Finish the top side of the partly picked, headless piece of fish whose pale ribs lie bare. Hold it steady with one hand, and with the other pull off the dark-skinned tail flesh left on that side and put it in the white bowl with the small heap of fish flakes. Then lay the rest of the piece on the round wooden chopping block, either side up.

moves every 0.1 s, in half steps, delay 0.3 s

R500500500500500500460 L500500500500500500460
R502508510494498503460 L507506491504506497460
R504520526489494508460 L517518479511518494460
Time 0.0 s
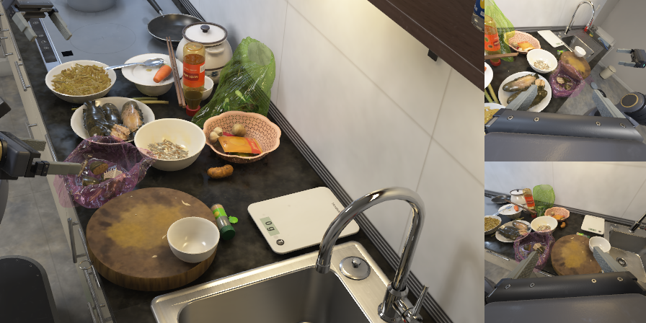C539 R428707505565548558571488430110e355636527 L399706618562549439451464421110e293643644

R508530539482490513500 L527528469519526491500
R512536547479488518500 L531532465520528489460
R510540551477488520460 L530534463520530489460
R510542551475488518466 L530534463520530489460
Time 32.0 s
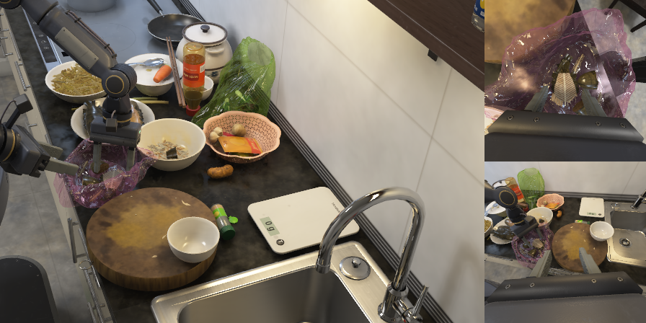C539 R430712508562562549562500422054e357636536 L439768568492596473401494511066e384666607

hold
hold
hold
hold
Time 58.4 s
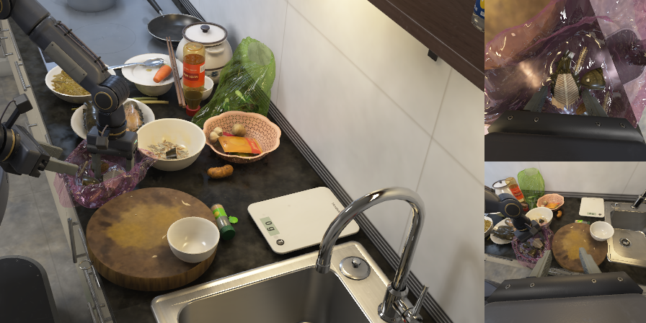C539 R430711508562562549562500422054e357636536 L439773568499599490402501518069e381667597

hold
hold
hold
hold
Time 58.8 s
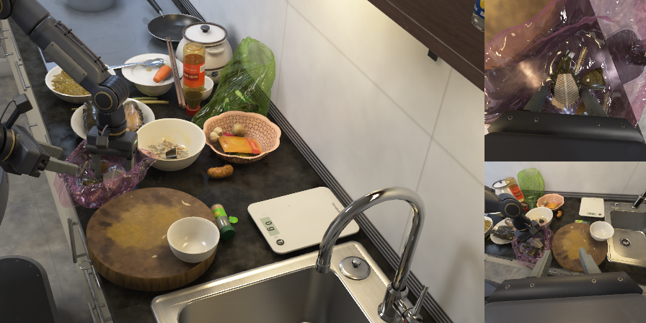C539 R430711508562562549562500422054e357636536 L439773568499599490402501518069e381667597

hold
hold
hold
L498498500500500500497
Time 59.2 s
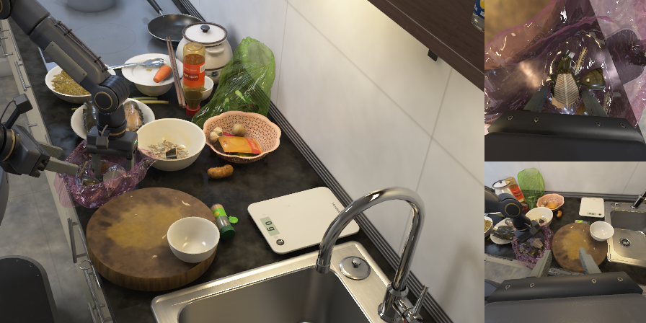C539 R430711508562562549562500422054e357636536 L439773568499599490402501518069e381667597

L498498500500500500496
hold
hold
hold
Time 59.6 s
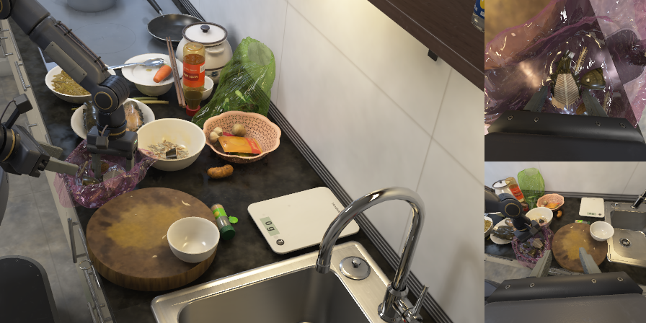C539 R430711508562562549562500422054e357636536 L439773568499599490402500518069e381667597

L496500503500500500497
hold
L498498500
hold
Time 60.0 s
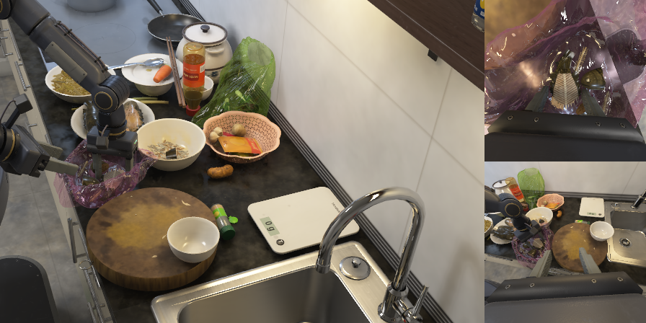C539 R430711508562562549562500422054e357636536 L439773568499599490402500518065e381667597

L498498500500500500497
L498498502500500500496
L498498502500500500509
L498498500500500500497
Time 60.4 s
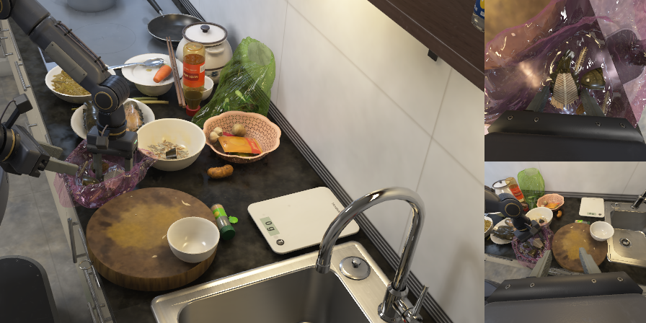C539 R430711508562562549562500422054e357636536 L439773568498599490402500518063e381667597

L498500500500500500496
L498500500500500498509
hold
L496498501500500500497
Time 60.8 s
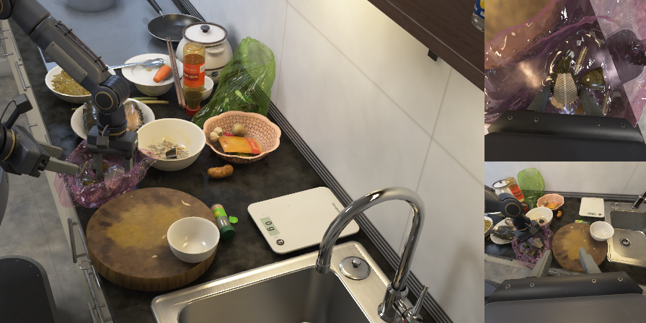C539 R430711508562562549562500422054e357636536 L439773569498599490402500518061e381668597

L498498500500500500496
L498498500500500500509
hold
hold
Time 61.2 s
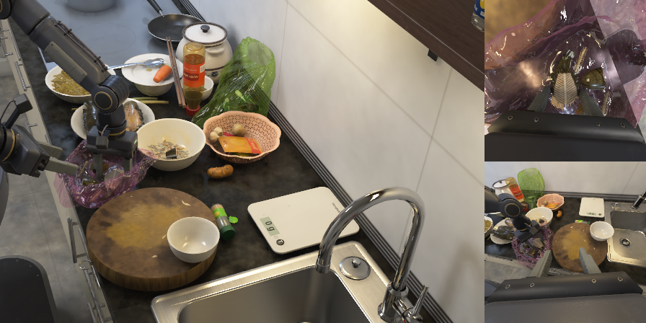C539 R430711508562562549562500422054e357636536 L439773569499599490402500518060e381667597

L498500500500500500509
L498500500500500500509
hold
hold
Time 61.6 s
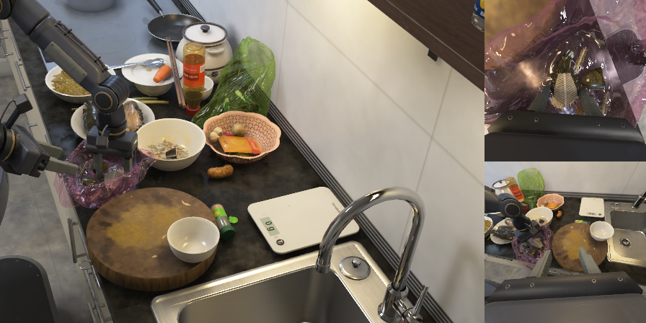C539 R430711508562562549562500422054e357636536 L439773568498599490402500518059e381667597

hold
L498498502
hold
hold
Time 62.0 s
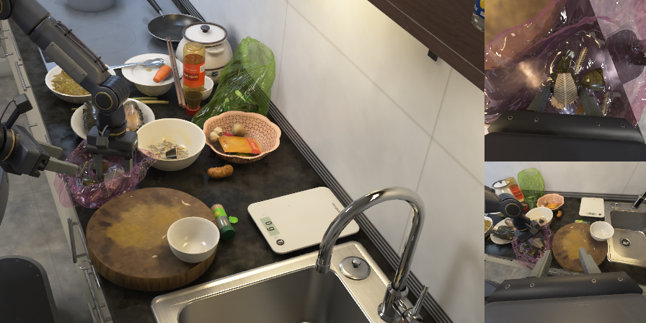C539 R430711508562562549562500422054e357636536 L439773568498599490402500518060e381668597

hold
hold
hold
hold
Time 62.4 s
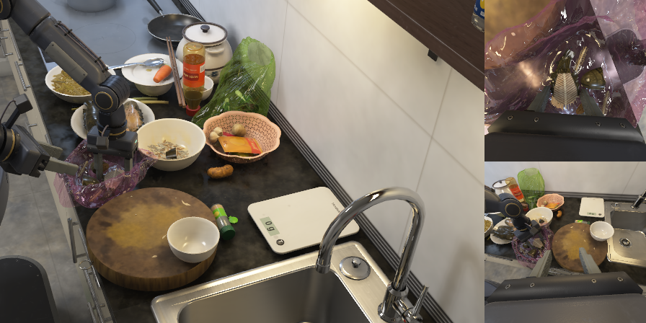C539 R430711508562562549562500422054e357636536 L439773569498599490402500518060e381668597

hold
hold
hold
hold
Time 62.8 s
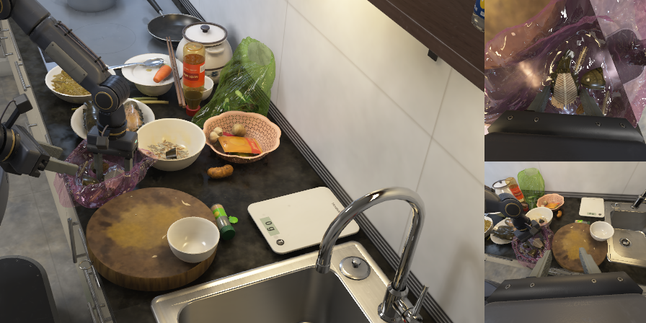C539 R430711508562562549562500422054e357636536 L439773569498599490402500518060e381668597

hold
hold
hold
L498496500
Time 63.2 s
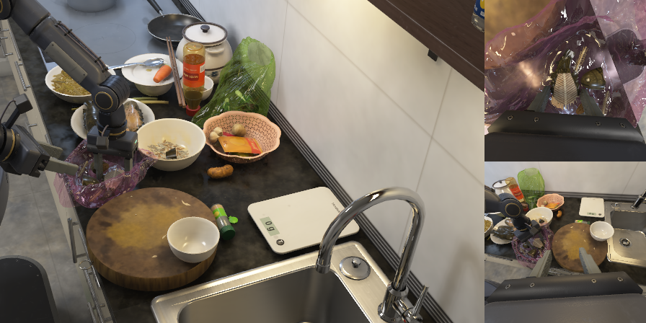C539 R430711508562562549562500422054e357636536 L439773569498599490402500518060e381668597

L498494500
L498490500
L496488501
L496482501
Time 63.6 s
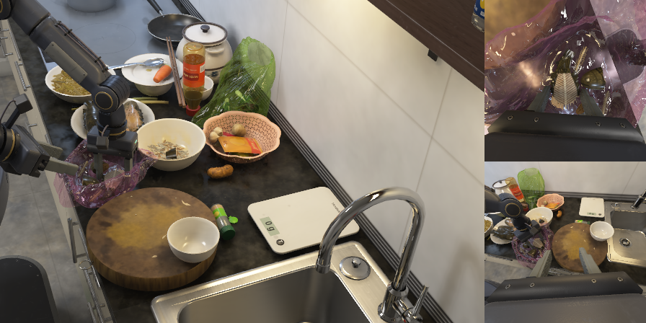C539 R430711508562562549562500422054e357636536 L439773569498599490402500518060e381667597

L498476500
L498470502
L498466502
L498466500
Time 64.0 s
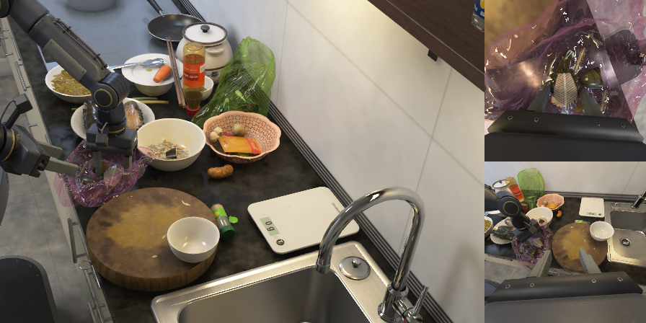C539 R430711508562562549562500422054e357636536 L439771568498599490402500518060e380666597

L498470500
L496480501
hold
L498498500
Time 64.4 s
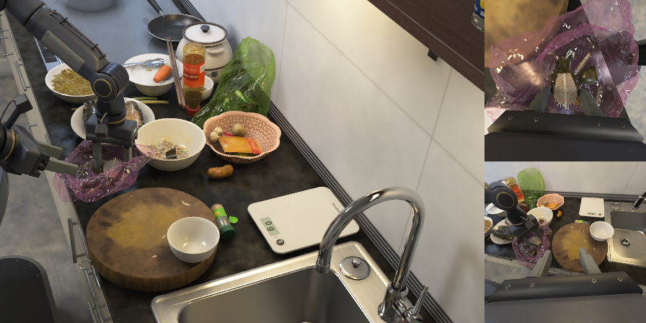C539 R430711508562562549562500422054e357636536 L439765569498599490402500518060e378663598

hold
hold
hold
hold
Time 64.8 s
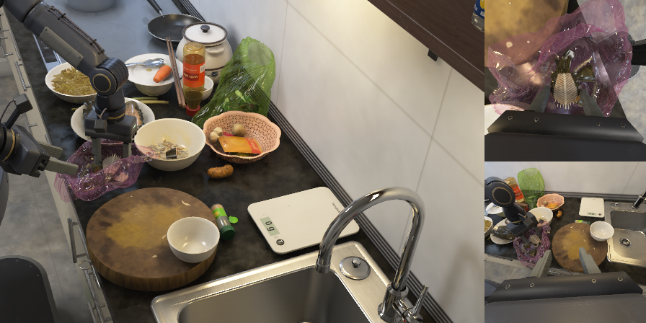C539 R430711508562562549562500422054e357636536 L439762569498599490402500518060e377662598

hold
hold
hold
hold
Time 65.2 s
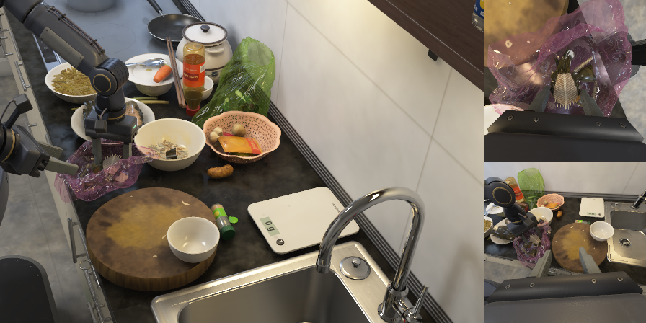C539 R430711508562562549562500422054e357636536 L439762569498599490402500518060e377662598

hold
hold
hold
hold
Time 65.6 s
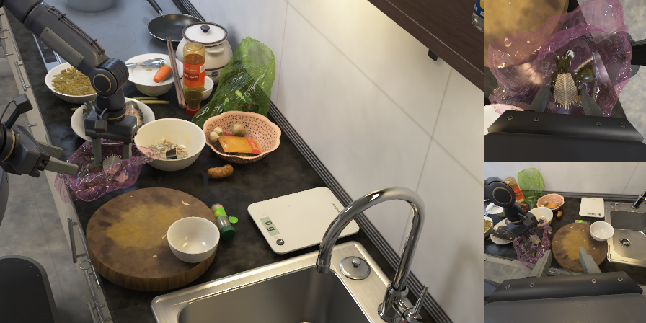C539 R430711508562562549562500422054e357636536 L439762569498599490402500518060e377662598

hold
hold
hold
hold
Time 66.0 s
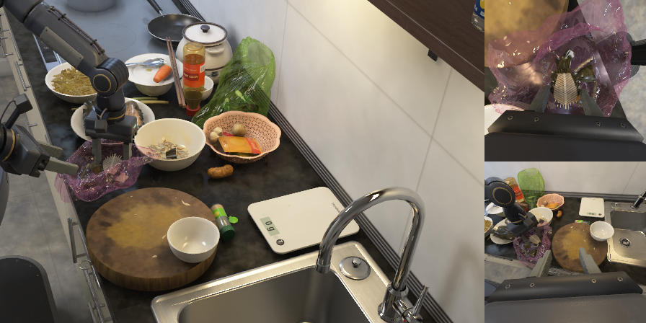C539 R430711508562562549562500422054e357636536 L439762569498599490402500518060e377662598

hold
hold
hold
hold
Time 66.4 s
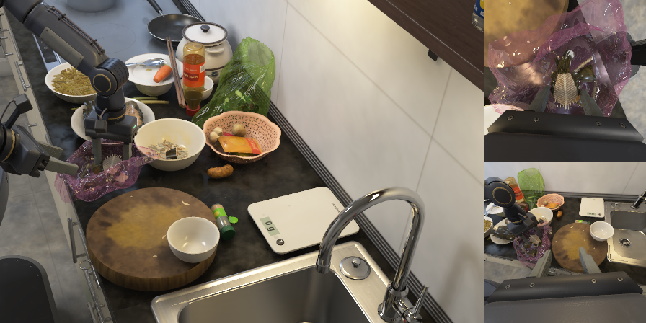C539 R430711508562562549562500422054e357636536 L439762569498599490402500518060e377662598

hold
hold
hold
L496498503512500502500
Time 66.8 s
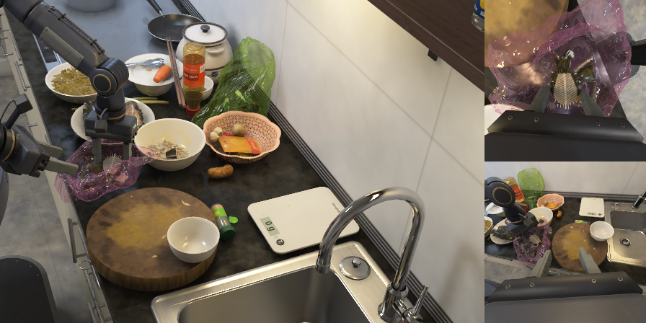C539 R430711508562562549562500422054e357636536 L439762569498599490402500518060e377662598

L497498507527500504500
L499500506535500502500
L497498509535500504500
L498496512535500504500
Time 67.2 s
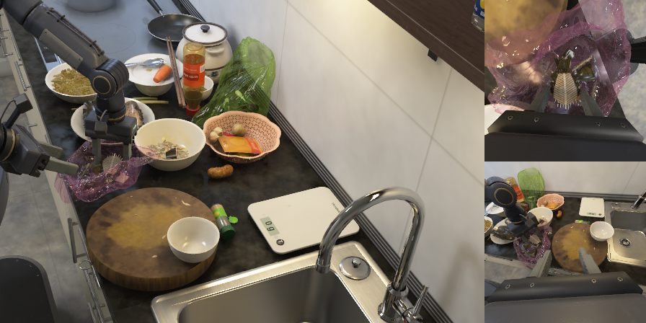C539 R430711508562562549562500422054e357636536 L439762569497600496402498518060e377663597

L496494515533500503500
L495490517525500502500
L495486521516500501500
L496484523508500501500
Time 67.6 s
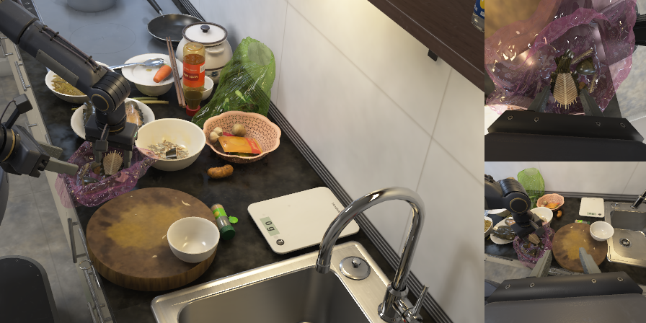C539 R430711508562562549562500422054e357636536 L439762571494597522402490517060e377669585

L493484521
L495484517
L496484511500500500500
L497490507
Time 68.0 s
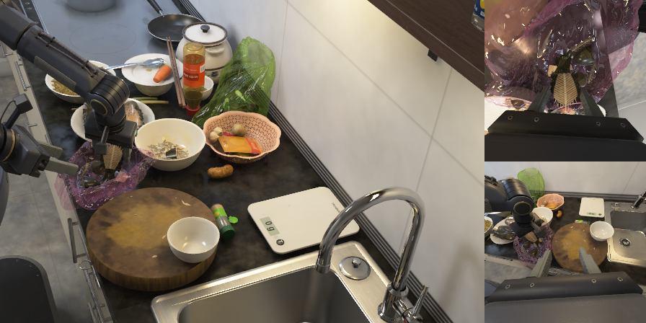C539 R430711508562562549562500422054e357636536 L439759575493594532402488516060e376671581

hold
hold
L498498500
hold
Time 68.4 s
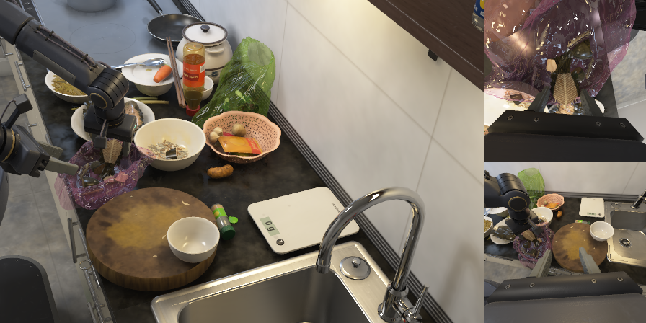C539 R430711508562562549562500422054e357636536 L438757577493594532402488516060e375669583

hold
hold
hold
hold
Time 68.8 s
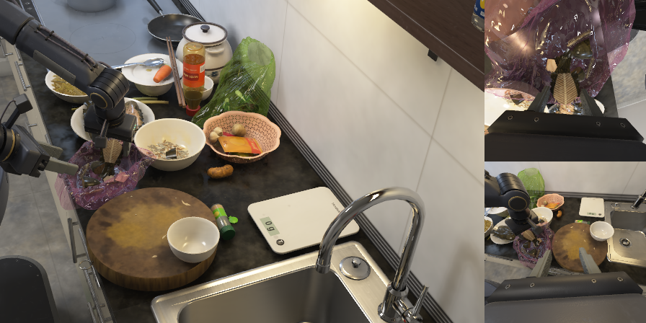C539 R430711508562562549562500422054e357636536 L438757577493594532402488516060e375669583

hold
hold
hold
hold
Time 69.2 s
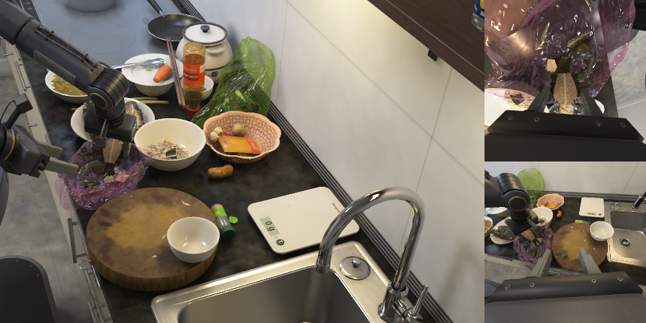C539 R430711508562562549562500422054e357636536 L438757577493594532402488516060e375669583

hold
hold
hold
hold
hold
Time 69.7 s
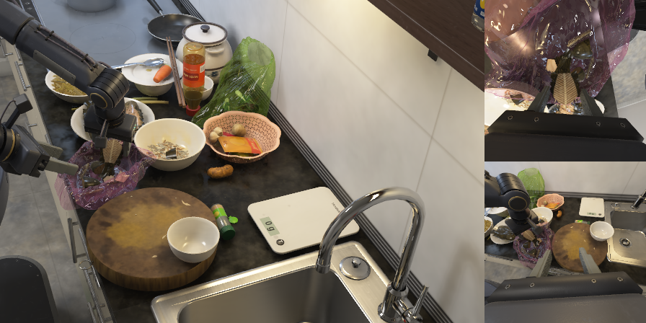C539 R430711508562562549562500422054e357636536 L438757577493594532402488516060e375669583

hold
hold
hold
hold
